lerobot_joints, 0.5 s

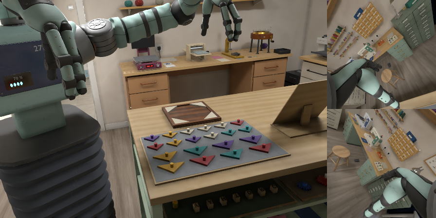R joints 122 48 -92 95 -116 87 -131, 503 -44 442, -1 0 -100, 100 0 -1, 81, tips 13 -10 103, 18 89 104, 3 90 105. L joints 70 88 -33 107 123 -106 63, 447 341 454, -4 5 -100, -99 15 5, 81, tips 13 10 103, 20 -89 104, 5 -90 105. Torso joints 368. Base. Camera 829 -135 522, -73 57 -39, 64 77 -6
{"right_j1.pos": 122.0, "right_j2.pos": 47.9, "right_j3.pos": -92.0, "right_j4.pos": 94.8, "right_j5.pos": -116.1, "right_j6.pos": 86.6, "right_j7.pos": -131.1, "right_grip.pos": 100, "right_thumb_x.pos": 12.6, "right_thumb_y.pos": -10.3, "right_thumb_z.pos": 103.3, "right_index_x.pos": 17.8, "right_index_y.pos": 89.0, "right_index_z.pos": 104.3, "right_middle_x.pos": 3.4, "right_middle_y.pos": 89.6, "right_middle_z.pos": 105.3, "left_j1.pos": 69.6, "left_j2.pos": 87.9, "left_j3.pos": -33.2, "left_j4.pos": 106.8, "left_j5.pos": 123.2, "left_j6.pos": -106.1, "left_j7.pos": 62.6, "left_grip.pos": 100, "left_thumb_x.pos": 12.7, "left_thumb_y.pos": 10.4, "left_thumb_z.pos": 103.3, "left_index_x.pos": 19.9, "left_index_y.pos": -88.9, "left_index_z.pos": 104.3, "left_middle_x.pos": 5.3, "left_middle_y.pos": -89.5, "left_middle_z.pos": 105.2, "t1.pos": 367.7, "forward.pos": 0.0, "left.pos": 0.0, "turn_left.pos": 0.0}

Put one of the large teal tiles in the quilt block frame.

{"right_j1.pos": 122.1, "right_j2.pos": 47.9, "right_j3.pos": -92.0, "right_j4.pos": 94.9, "right_j5.pos": -116.2, "right_j6.pos": 86.6, "right_j7.pos": -131.0, "right_grip.pos": 100, "right_thumb_x.pos": 12.6, "right_thumb_y.pos": -10.3, "right_thumb_z.pos": 103.3, "right_index_x.pos": 17.8, "right_index_y.pos": 89.0, "right_index_z.pos": 104.3, "right_middle_x.pos": 3.4, "right_middle_y.pos": 89.6, "right_middle_z.pos": 105.3, "left_j1.pos": 41.6, "left_j2.pos": 73.6, "left_j3.pos": -11.1, "left_j4.pos": 107.7, "left_j5.pos": 124.1, "left_j6.pos": -110.4, "left_j7.pos": 34.8, "left_grip.pos": 100, "left_thumb_x.pos": 12.7, "left_thumb_y.pos": 10.3, "left_thumb_z.pos": 103.3, "left_index_x.pos": 19.9, "left_index_y.pos": -88.9, "left_index_z.pos": 104.3, "left_middle_x.pos": 5.3, "left_middle_y.pos": -89.5, "left_middle_z.pos": 105.2, "t1.pos": 368.2, "forward.pos": 0.1, "left.pos": 0.0, "turn_left.pos": 0.0}
